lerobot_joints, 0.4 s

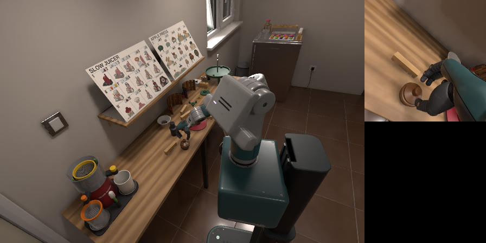R joints 76 107 -102 127 44 -43 58, 367 -422 861, -1 -1 -100, 96 -27 0, 36, tips 15 21 125, 24 73 125, 6 73 126, -10 40 66, -21 39 59. Torso joints 667. Base. Camera 89 354 1661, 26 -73 -63, -96 -24 -12
{"j1.pos": 76.4, "j2.pos": 106.6, "j3.pos": -101.8, "j4.pos": 127.1, "j5.pos": 43.6, "j6.pos": -43.2, "j7.pos": 58.0, "grip.pos": 38, "thumb_x.pos": 15.2, "thumb_y.pos": 21.4, "thumb_z.pos": 124.8, "index_x.pos": 23.8, "index_y.pos": 72.8, "index_z.pos": 125.3, "middle_x.pos": 6.1, "middle_y.pos": 72.7, "middle_z.pos": 125.6, "ring_x.pos": -9.7, "ring_y.pos": 39.9, "ring_z.pos": 66.0, "little_x.pos": -21.3, "little_y.pos": 39.2, "little_z.pos": 59.1, "t1.pos": 666.9, "forward.pos": 0.0, "left.pos": 0.0, "turn_left.pos": 0.0}

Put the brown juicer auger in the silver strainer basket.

{"j1.pos": 76.3, "j2.pos": 106.1, "j3.pos": -102.2, "j4.pos": 126.7, "j5.pos": 43.0, "j6.pos": -43.0, "j7.pos": 58.6, "grip.pos": 38, "thumb_x.pos": 15.1, "thumb_y.pos": 21.7, "thumb_z.pos": 125.1, "index_x.pos": 23.8, "index_y.pos": 72.2, "index_z.pos": 124.6, "middle_x.pos": 6.2, "middle_y.pos": 72.6, "middle_z.pos": 125.6, "ring_x.pos": -9.8, "ring_y.pos": 39.9, "ring_z.pos": 65.6, "little_x.pos": -21.2, "little_y.pos": 39.2, "little_z.pos": 59.0, "t1.pos": 666.9, "forward.pos": 0.0, "left.pos": 0.0, "turn_left.pos": 0.0}
